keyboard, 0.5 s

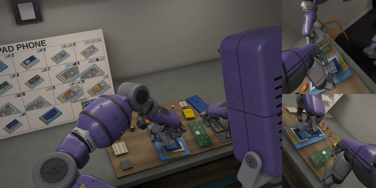R 241 716 685, 0 100 -1, -65 1 76, 26, tips 16 19 107, 16 75 108, 6 44 75, -10 40 66. L 84 719 651, 0 100 0, -96 0 -27, 19, tips 16 -23 107, 17 -70 108, 6 -44 72, -10 -40 65. Base. Camera 761, 0 63 78, 100 0 0

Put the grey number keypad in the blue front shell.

R> x1 L> d10 f16 w5 x1 middle 0 0 1
